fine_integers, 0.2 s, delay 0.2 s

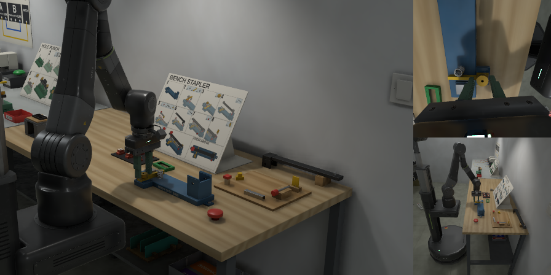R 365 51 47, 0 0 -100, -99 -12 0, 35. Base. Camera -596 -1212 668, 67 68 -30, 72 -70 2
36456,5072,4675,-23448,20872,-28,3519,0,0,0

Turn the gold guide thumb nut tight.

36514,5066,4715,-29917,9540,-2,3519,-2,-1,0
